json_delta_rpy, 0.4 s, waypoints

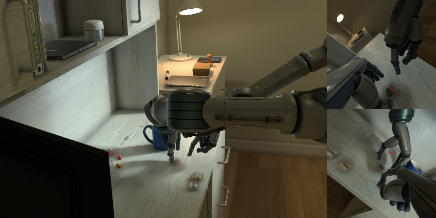R 546 186 780, 0 0 -100, 66 75 0, 0, tips 33 78 94, 29 110 115, 5 29 74, -8 26 69, -19 28 65. L 601 291 795, 3 -2 -100, -74 67 -3, 54, tips 15 -13 122, 21 -82 123, 4 -82 123, -12 -83 120, -27 -83 106. Camera -447 855 1390, 84 -42 -35, -46 -89 -3

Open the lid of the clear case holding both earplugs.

{"right": {"position": {"x": 0.0, "y": 0.0, "z": 0.1}, "thumb": {"thumb_x": 0.0, "thumb_y": -0.1, "thumb_z": 0.0}, "index": {"index_x": 0.0, "index_y": -0.2, "index_z": 0.1}, "middle": {"middle_x": 0.0, "middle_y": 0.2, "middle_z": 0.5}, "ring": {"ring_x": -0.4, "ring_y": 0.1, "ring_z": 0.4}, "little": {"little_x": 0.9, "little_y": 0.2, "little_z": 0.0}}, "left": {"position": {"x": -0.1, "y": 0.0, "z": -32.6}, "rotation": {"roll": 0.0, "pitch": -0.1, "yaw": 0.0}, "thumb": {"thumb_x": 0.1, "thumb_y": 0.2, "thumb_z": 0.0}, "index": {"index_x": 0.1, "index_y": 0.5, "index_z": 0.0}, "middle": {"middle_x": 0.0, "middle_y": -0.3, "middle_z": 0.1}, "ring": {"ring_x": 0.0, "ring_y": -0.5, "ring_z": -0.2}, "little": {"little_x": -0.1, "little_y": 0.0, "little_z": 0.1}}}
